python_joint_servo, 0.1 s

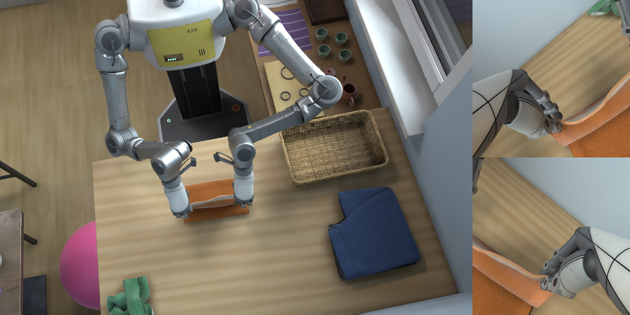R joints 37 16 -31 110 14 -102 44, 646 -99 112, -4 2 -100, 100 4 -4, 0, tips 17 40 135, 26 55 136, 8 55 137, -12 51 132. L joints 64 47 -74 115 39 -75 80, 650 93 112, -4 -2 -100, -99 11 3, 0, tips 17 -40 136, 26 -54 135, 6 -56 138, -11 -51 131. Torso joints 713. Base. Camera 1074 49 1534, -38 4 -92, 19 98 -4
right.servo_j([0.642, 0.287, -0.541, 1.927, 0.236, -1.777, 0.763])
right.gripper.move(0.000)
right.move_thumb(0.017, 0.040, 0.135)
right.move_index(0.026, 0.055, 0.136)
right.move_middle(0.008, 0.055, 0.137)
right.move_ring(-0.012, 0.051, 0.132)
left.servo_j([1.122, 0.828, -1.289, 2.008, 0.685, -1.304, 1.401])
left.gripper.move(0.000)
left.move_thumb(0.017, -0.040, 0.136)
left.move_index(0.026, -0.054, 0.135)
left.move_middle(0.006, -0.056, 0.138)
left.move_ring(-0.011, -0.051, 0.131)
torso.move(0.713)
base.move(0.000, 0.000, 0.000)

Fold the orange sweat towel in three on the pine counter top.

right.servo_j([0.609, 0.287, -0.555, 1.968, 0.215, -1.787, 0.772])
right.move_thumb(0.018, 0.058, 0.129)
right.move_index(0.023, 0.046, 0.132)
right.move_middle(0.006, 0.047, 0.133)
left.servo_j([1.109, 0.838, -1.309, 2.047, 0.655, -1.312, 1.435])
left.move_thumb(0.019, -0.060, 0.129)
left.move_index(0.023, -0.046, 0.132)
left.move_middle(0.006, -0.046, 0.133)
